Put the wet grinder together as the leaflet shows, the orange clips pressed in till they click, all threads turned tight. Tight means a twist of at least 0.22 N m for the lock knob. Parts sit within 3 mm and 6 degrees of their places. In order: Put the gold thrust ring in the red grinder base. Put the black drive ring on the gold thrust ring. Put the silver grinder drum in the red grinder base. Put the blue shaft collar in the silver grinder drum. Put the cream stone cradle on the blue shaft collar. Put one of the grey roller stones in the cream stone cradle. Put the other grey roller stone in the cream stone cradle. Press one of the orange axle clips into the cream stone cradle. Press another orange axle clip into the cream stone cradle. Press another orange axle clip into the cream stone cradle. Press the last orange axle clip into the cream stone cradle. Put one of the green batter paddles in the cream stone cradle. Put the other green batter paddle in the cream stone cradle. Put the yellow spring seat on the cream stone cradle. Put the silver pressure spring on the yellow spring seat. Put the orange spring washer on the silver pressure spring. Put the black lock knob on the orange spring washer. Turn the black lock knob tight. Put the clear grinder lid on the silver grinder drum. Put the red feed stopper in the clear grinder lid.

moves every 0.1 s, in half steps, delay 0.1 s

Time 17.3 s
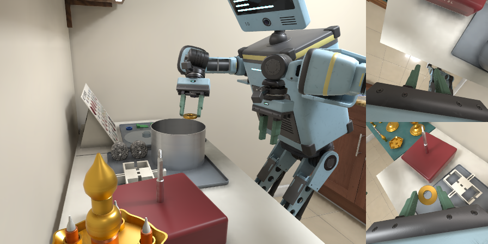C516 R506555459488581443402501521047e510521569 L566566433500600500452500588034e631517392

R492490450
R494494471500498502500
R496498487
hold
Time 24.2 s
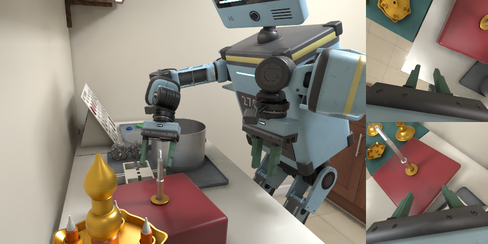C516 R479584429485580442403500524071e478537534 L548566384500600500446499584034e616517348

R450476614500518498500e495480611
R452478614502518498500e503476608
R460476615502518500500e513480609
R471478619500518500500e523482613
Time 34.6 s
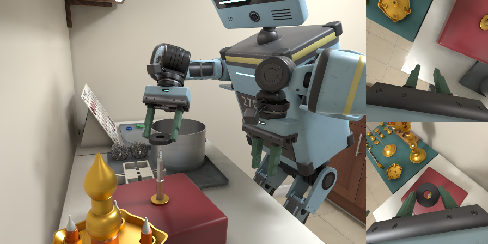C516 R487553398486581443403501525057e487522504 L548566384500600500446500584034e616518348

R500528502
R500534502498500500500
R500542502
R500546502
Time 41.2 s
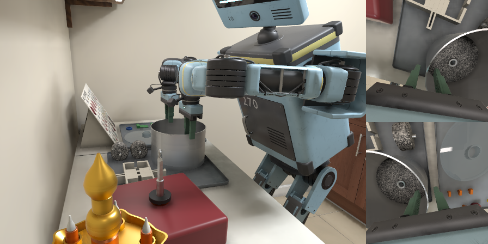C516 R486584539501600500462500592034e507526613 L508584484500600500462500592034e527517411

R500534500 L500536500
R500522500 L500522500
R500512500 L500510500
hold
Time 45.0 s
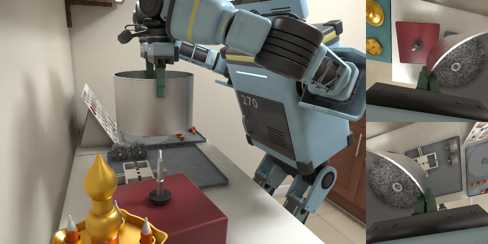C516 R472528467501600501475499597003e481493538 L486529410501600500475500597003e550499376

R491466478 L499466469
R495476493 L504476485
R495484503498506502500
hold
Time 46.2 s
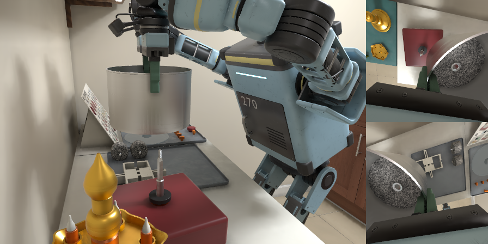C516 R472525460501600501476499597003e483491533 L484526403500600500477500597003e553491376

R513484443 L524486435
R517484428 L527486419
R518484424 L530488416
R518484422 L530488416
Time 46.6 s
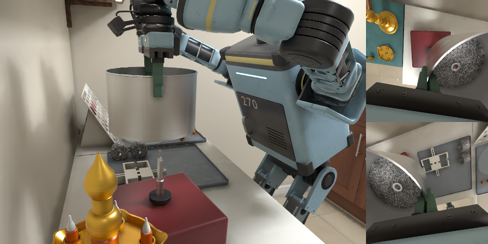C516 R476525444501600502476499597003e488491517 L488526387500600500477500597003e560493369

R518484426 L529488418
R515488433e547492434 L526490427
R510494449 L522496441
R504506472 L516510464e520502487
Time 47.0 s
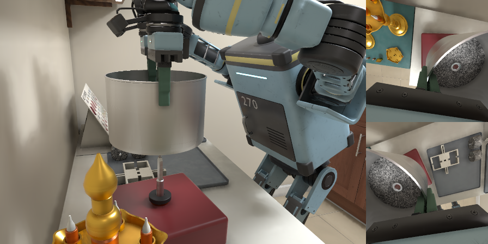C516 R480527429501600502476499597003e497492500 L493528371500600500477500597003e566496364

R497518493 L510522485
R493526503 L507530497
R493530507 L506532499
R495530505 L507532497
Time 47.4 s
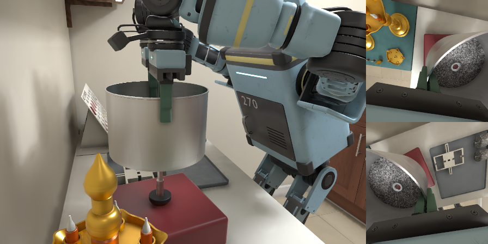C516 R480534427501600502476499597003e496495500 L493535370500600500477500597003e568498362

R495528505 L509532497
R495530505 L508534499
R493530507 L504534499
R491532505 L504534499
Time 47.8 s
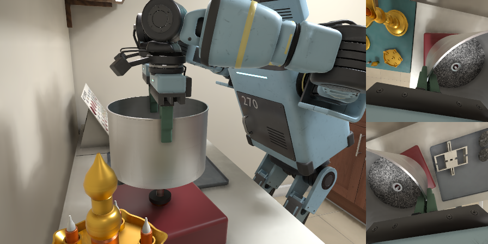C516 R481546427501600502476499597003e493501501 L493547370500600500477500597003e569504360

R491530505 L504534499
R493530505e490508511 L504534499
R493530505 L504534499
R491526505 L504530499
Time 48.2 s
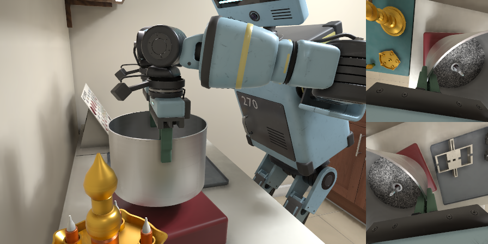C516 R481555427502600502476499597003e491506502 L493556370501600500477500597003e569508358

R489528502 L503530496
R489514502 L503518496e507500497
R489508502 L502510498
R489502504 L502504498
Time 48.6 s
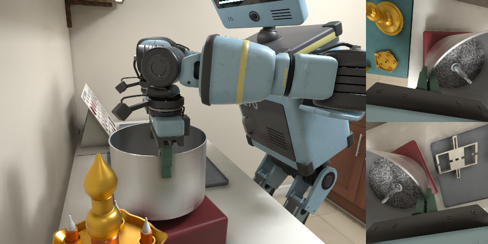C516 R481562427502600502476499597003e490509502 L494564370501600500477500597003e569511358

R489500502 L502504498
hold
R489490502
L501494496
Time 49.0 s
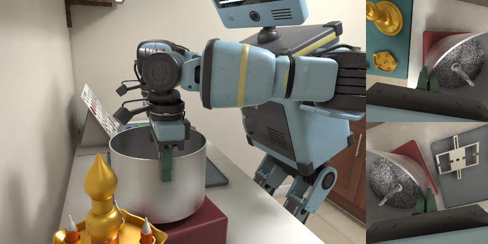C516 R481564427501600502476499597003e490510502 L494565370500600500477500597003e569511358

R489490502
R489490502497506504527 L501494496500504502527
hold
hold
L502500500
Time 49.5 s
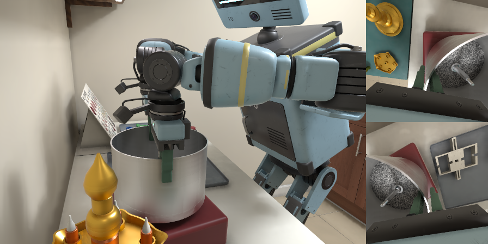C516 R479563427500600501478499598024e489510503 L494565370500600500478500598020e570511358

hold
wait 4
R500498500
L500496500
hold
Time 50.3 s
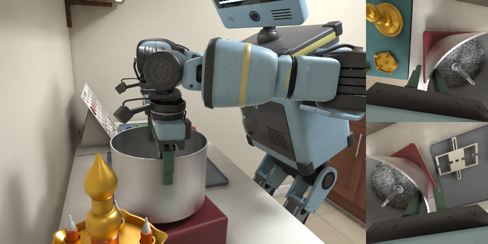C516 R479563427500600500479499598030e489510503 L494565370500600500479500598030e570511357

R500498500
hold
R500496500500500500519
R500488500 L500492502
R500474502 L500482502
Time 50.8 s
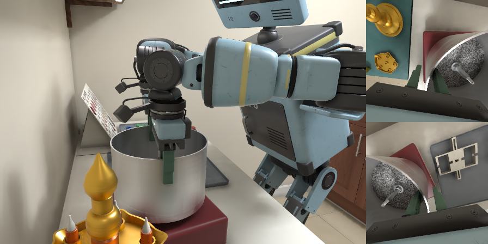C516 R479562427500600501479499598041e489509503 L494564370500600500479500598030e570511358

R499452506 L500466502
R495436517 L499454504
R486438548e482462548 L493448517
R477450579500498498500e468466576 L488450535
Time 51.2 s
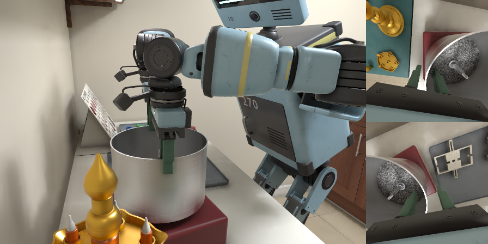C516 R479553429500600500479500598049e489505505 L494558370499600500479500598030e570508358

R467478604e458486599 L481454554
R464506614500498500500e458502613 L477460567500498498540
R464524616500498500500e464514614 L471466579500498498540
R466534614e474520615 L470476586500498500540
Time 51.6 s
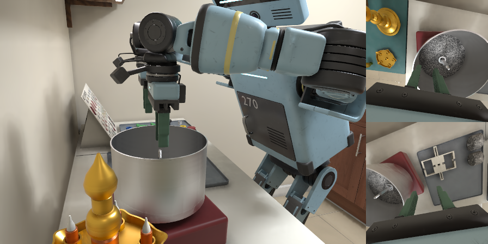C516 R473548450500600500478500597049e481501526 L490548381500600500478500598034e564503363

R466538612e483524611 L470484588500498500537
R466536610500498500500e491524606 L470488590500498500500
R466540612e499528607 L467498592500498500500
R466538612500498498500e508524604 L467498592
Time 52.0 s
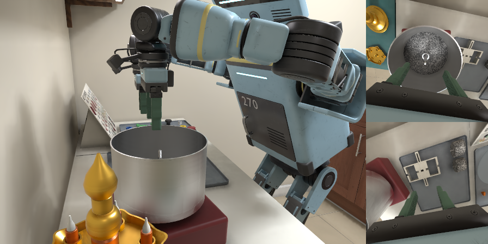C516 R465556475500600500477500597049e477506551 L483544400500600500476500597085e554500372

R466538612e515526600 L470500590500498500500
R466536612500498500500e522522595 L469500592
R466540612e528524593 L467504592502498500500
R464538610e531522584 L468506590
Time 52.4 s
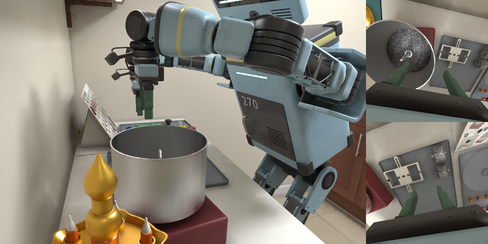C516 R458564500500600500475500597049e480512574 L476544421500600500475501597085e543498384

R464538610500498500500e538522583 L470514586500498500500
R464536612e539520573 L471524582
R466538612e542522569 L474546573500498500500
R464538612500498502500e543514561 L478562563
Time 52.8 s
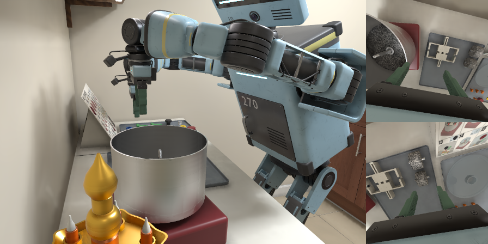C516 R451573525501600499474501597049e489517592 L470547440501600500474500597085e534500399

R466540612 L482580548
R462534609 L486582536
R466542610502498500500 L489594529500498500500
R464538612 L488590526
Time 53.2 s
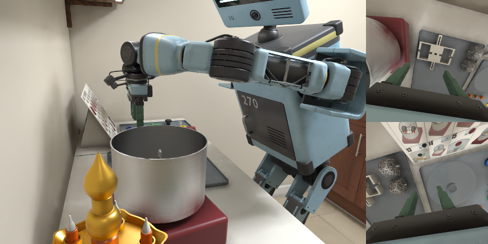C516 R443583553500600499473501596049e500521606 L465566452501600500473500596085e528511409

R464536614 L489590529
R464536612 L492588527
R466538612502498500500 L492582525
R464538612 L492574523
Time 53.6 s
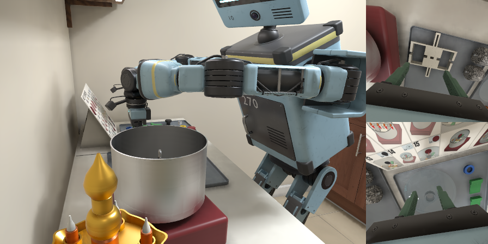C516 R436590575501600499472501596049e504523610 L464583458501600500472500596085e526519414

R464538610500498502500 L493562519
R467536606500498502500e491506493 L494550513
R471532593e484508485 L496534510
R474522573e483512481 L497522506
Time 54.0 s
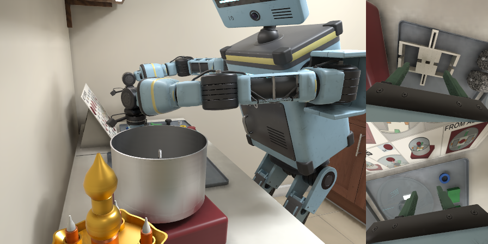C516 R429598600501600499471501596049e503526609 L462597462500600500473500596085e525528421

R484516550e484510483 L497508504
R491512529e490504488
R496504514
hold
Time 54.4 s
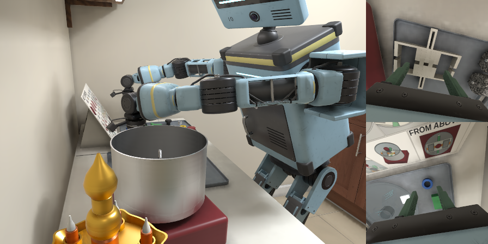C516 R426603612501600499470501596049e500528606 L462600463500600500473500596085e525530422

hold
hold
hold
Le500488502
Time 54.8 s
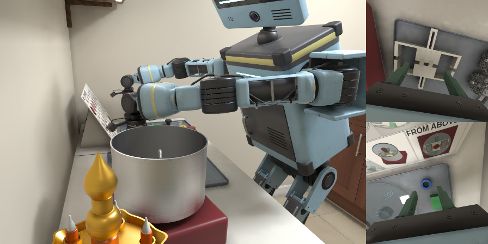C516 R426602612500600499470501596049e499528606 L462600463500600500473500596085e525530422

Le499478504
Le499470508
Le498468510
Le498470514
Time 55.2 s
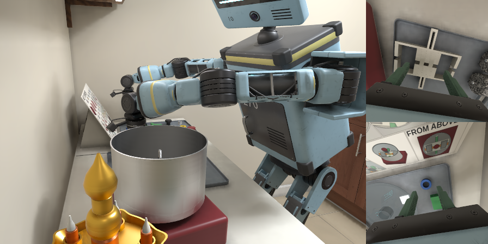C516 R426602612500600499470501596049e499528606 L462600463500600500473500596085e525524424

L500500502e502472514
Le502474514
Le500480514
L500500500500498500500
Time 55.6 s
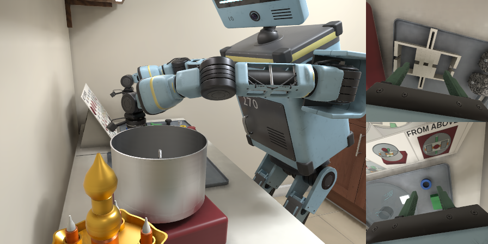C516 R426602612500600499470501596049e499527606 L462600463500600500473500596085e524520427

hold
hold
hold
R500508500 L500508498
R500518498502498500500 L502520498
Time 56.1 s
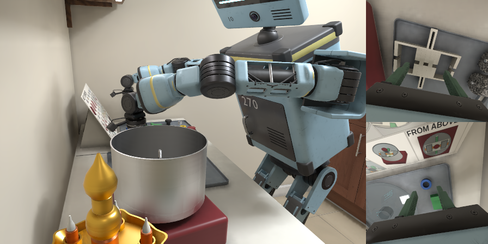C516 R426602612500600499470501596049e499528606 L462600463500600500472500596085e524518427

R501534496 L504536499e501532492
R501544496 L506548499e502546490
R500544498 L502550498e505548495
R500536498 L500542500
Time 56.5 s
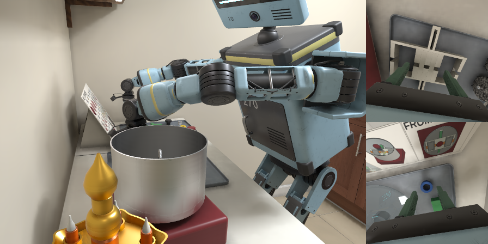C516 R426609611500600500470500595049e498530604 L463608463500600500472500596085e524525426

R502526500 L500530500
R500518502 L500520500
R500510500 L500510498
hold
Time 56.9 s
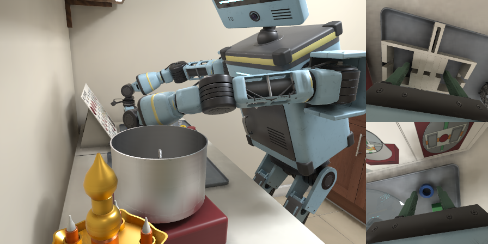C516 R426615611500600500470500595049e497533602 L463615463500600500472500596085e525531427

R500500500 L500502500
hold
R500502500500500500460 L500500500500500500460
R500500500500500500460 L500500500500500500460
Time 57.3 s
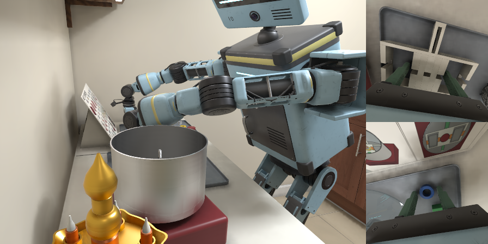C516 R426616611500600500470500595049e497533602 L463615463500600500472500596085e525531428

R500500500500500500460 L500500500500500500460
R500500500500500500490 L500500500500500500490
R500500500500500500490 L500500500500500500490
R500500500500500500490 L500500500500500500490
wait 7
L500502500
hold
hold
R500490500 L502490500
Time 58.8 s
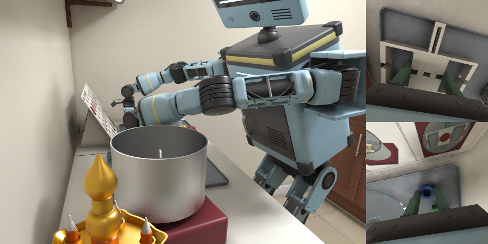C516 R426616611500600500470500595034e497533602 L463615463500600500472500596072e525531428

R500476498 L502476500
R504458486 L500450498
R509446471500498500500 L502426498
R518444440500496500500 L509408497
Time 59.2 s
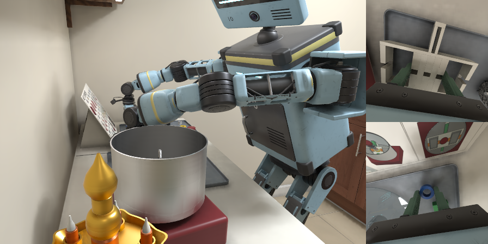C516 R426609609500600500469500595034e500529606 L463608462500600500472500596072e525524424

R526450411498494500500 L517400493
R530456397498492500500 L522394491502498500500
R531458394498492498500 L526392490e516420464
R533458392500492498500 L526390490500498500500e519422473
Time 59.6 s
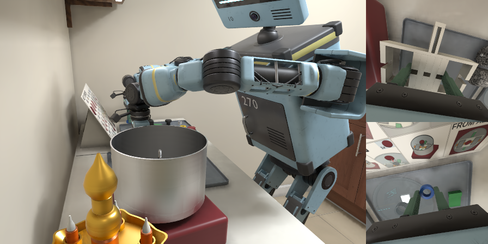C516 R431600593499600500466500594034e504526610 L466589461500600500471500596072e526512417

R531458392500492500500 L526390490e522426475
R531458394498492500500e495496495 L526392490500498498500e524434477
R533458394498492498500e479488480 L528394490e525442480
R531456394500494498500 L535396485500498500500e530438476
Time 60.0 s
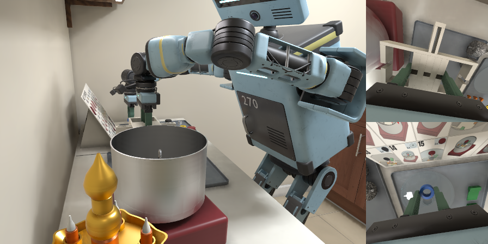C516 R437590569499600500460500592034e502524609 L472565459500600500470500595072e531496411

R529456391500494498500 L546404479
R533460394498492498500 L567430472500496500500
R531456394498492500500 L587452465500494500500
R531456394500492500500e461482449 L597476463500494498500
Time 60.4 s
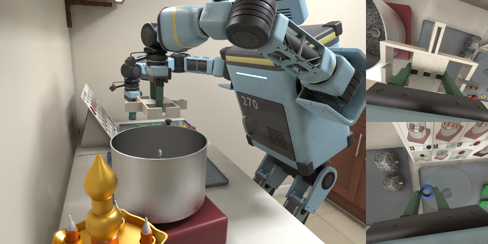C516 R444581545500600500455500589034e496520602 L482546454499600500468500595072e540483403

R531456394500492500500e461476441 L602494459500494498500e564470431
R531458396500494498500e462478435 L602502457500494498500e567474434
R529456393500494500500e463476429 L602500459500494500500e569480436
R531460394500492500500e465476424 L604504460500494498500
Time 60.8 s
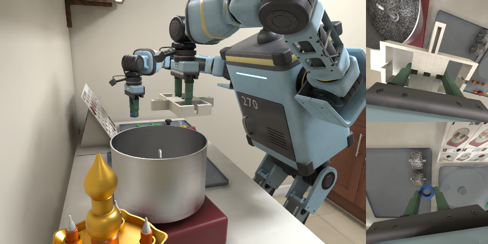C516 R450571522500600500450500587034e487516589 L504543446499600500464499593072e554476387

R531458394498492500500 L602502459500494498500e563512433
R531458396498492500500 L589502463500494498500e554522440
R531458394500492500500 L574502469e546524451
R529458395500494500500 L552500480500498500500e532522467
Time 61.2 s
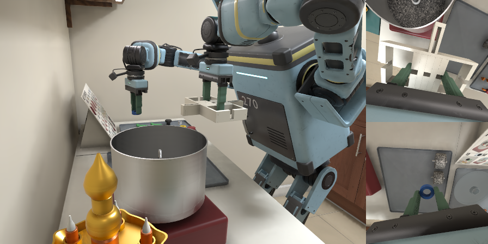C516 R457560495500600500445500583034e479509566 L528543436500600500459499591072e570478371

R529458395500494500500 L530500489e518518478
R528456397500492500500 L513500496e506510491
R528460401500492500500
R524468415
